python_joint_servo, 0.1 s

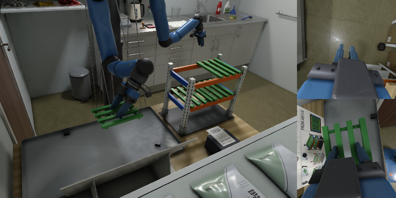R joints 8 16 101 -42 -111 79, 489 -414 190, -10 -62 -78, -97 22 -6, 58. L joints 77 12 109 1 -98 -5, 192 691 173, 10 38 -92, 95 -31 -3, 22. Torso joints 774. Base. Camera 1064 -825 730, -57 60 -56, 70 71 5
right.servo_j([0.142, 0.271, 1.754, -0.727, -1.930, 1.376])
right.gripper.move(0.058)
left.servo_j([1.346, 0.201, 1.902, 0.013, -1.704, -0.095])
left.gripper.move(0.022)
torso.move(0.774)
base.move(0.000, 0.000, 0.000)

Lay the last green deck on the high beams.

right.servo_j([0.022, 0.268, 1.887, -0.755, -1.940, 1.222])
right.gripper.move(0.048)
